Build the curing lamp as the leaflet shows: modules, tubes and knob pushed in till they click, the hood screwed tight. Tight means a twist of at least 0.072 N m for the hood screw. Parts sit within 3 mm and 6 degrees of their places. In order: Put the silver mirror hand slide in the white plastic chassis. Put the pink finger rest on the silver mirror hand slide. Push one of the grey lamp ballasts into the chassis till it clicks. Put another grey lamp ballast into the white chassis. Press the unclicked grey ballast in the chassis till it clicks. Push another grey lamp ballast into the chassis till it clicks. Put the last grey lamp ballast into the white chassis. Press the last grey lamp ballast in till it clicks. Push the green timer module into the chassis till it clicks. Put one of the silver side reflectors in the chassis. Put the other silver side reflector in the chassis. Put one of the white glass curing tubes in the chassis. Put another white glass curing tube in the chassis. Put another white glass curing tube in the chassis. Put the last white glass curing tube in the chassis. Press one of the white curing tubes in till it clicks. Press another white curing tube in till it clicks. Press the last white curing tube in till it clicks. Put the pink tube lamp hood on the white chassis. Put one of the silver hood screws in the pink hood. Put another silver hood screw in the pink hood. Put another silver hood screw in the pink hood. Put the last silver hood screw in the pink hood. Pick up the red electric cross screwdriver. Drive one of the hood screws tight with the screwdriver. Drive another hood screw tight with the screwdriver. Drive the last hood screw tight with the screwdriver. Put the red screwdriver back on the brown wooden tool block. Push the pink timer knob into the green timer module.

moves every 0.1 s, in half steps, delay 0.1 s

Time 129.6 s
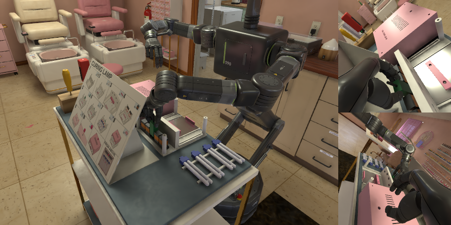C532 R490595510509591458518458411033t515523624i524571626m506571625r490540566l479539560e506571622 L488622426500600501559500419022t515472624i525435625m509435625r490457556l478458551e576579408

L502512500500500500500
L504516500
L502520498
L502526498
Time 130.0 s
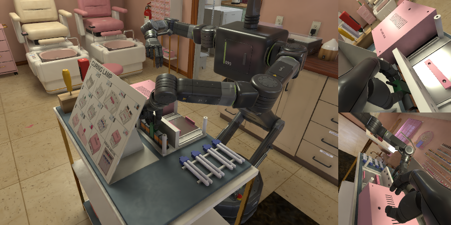C532 R490595510508591458518457411033t515523624i524571626m506571625r490540566l479539560e506571622 L488623426500600501559501419022t515471624i525435625m507435625r490457556l478458551e576580408

L502530498
L504532500
L502532498
L502534498
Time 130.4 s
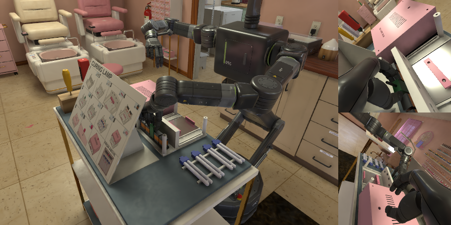C532 R490595510508591458518457411033t515523624i524571626m506571625r490540566l479539560e505571622 L488625426500600501559501419022t515471624i525435625m507435625r490457556l478458551e576581408

L502532498
L502522498
L502510498
L502506498
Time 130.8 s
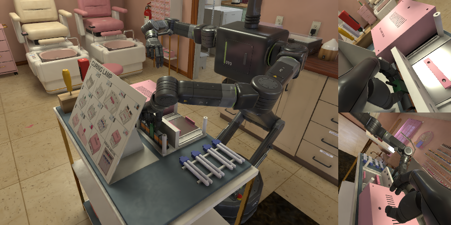C532 R490595510508590458518457411033t515523624i524571626m506571625r490540566l479539560e506571622 L488625426499600501559501419022t515472624i525435625m507435625r490457556l478458551e576582408

L502504498
L502502500
hold
hold
R479508512508518497500t500505500i500494500m500495500 L502504498t502478493i498510497m499511496
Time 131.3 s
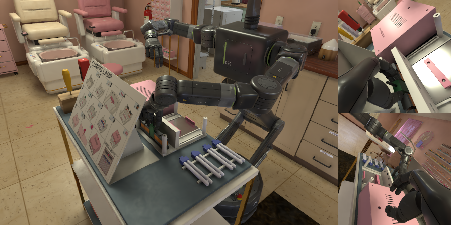C532 R490595510508591458518458411033t515523624i524571626m506571625r490540566l479539560e506571622 L488625426500600501559500419022t515472624i525435625m507435625r490457556l478458551e576581408

R454520526514538495500 Lt500499500i500501500m500501500
R435526535521552494500t500505500m500495500 L504504498t500501500i500499500m500499500
R431528536521556492500t500504499i499498499m500498499 Lt500501500i500499500m500499500
R429528538523558492500t501511497i499494498m500495498r500501498l500500498 L504502496t500501500i500498500m500498500
